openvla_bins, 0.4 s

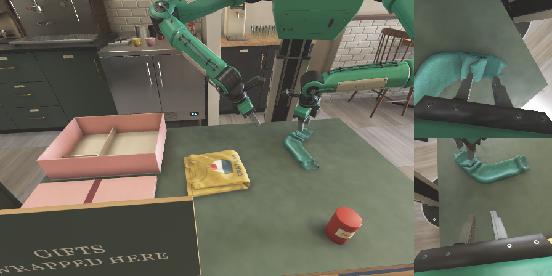R 194 -69 779, 59 61 53, 7 61 -79, 30. L 415 -56 844, 23 64 73, 72 -61 32, 37. Base. Camera 541, -2 -79 -61

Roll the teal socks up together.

128 128 128 128 128 128 69 140 124 138 114 119 139 70 128 128 128
